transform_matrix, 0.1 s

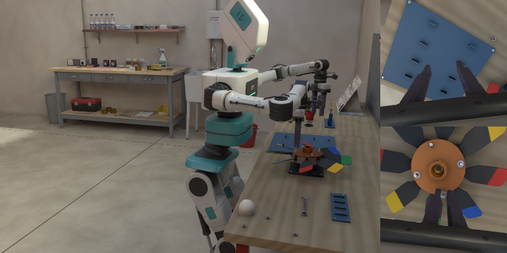R 372 -31 128, 0 0 -100, 11 -99 0, 15. L 409 400 184, 0 0 -100, 68 -74 0, 58. Base. Camera 615 -1723 651, -40 88 -26, 91 42 -1
right matrix: 0.994 0.110 -0.005 0.372 0.110 -0.994 0.000 -0.031 -0.005 -0.001 -1.000 0.128; gripper: 0.015
left matrix: 0.737 0.675 0.001 0.409 0.675 -0.737 0.000 0.400 0.001 0.001 -1.000 0.184; gripper: 0.058
base: 0.000 0.000 0.000

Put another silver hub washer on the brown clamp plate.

right matrix: 0.994 0.110 -0.005 0.372 0.110 -0.994 0.002 -0.031 -0.005 -0.002 -1.000 0.114; gripper: 0.000
left matrix: 0.737 0.675 0.000 0.409 0.675 -0.737 0.001 0.400 0.000 -0.001 -1.000 0.184
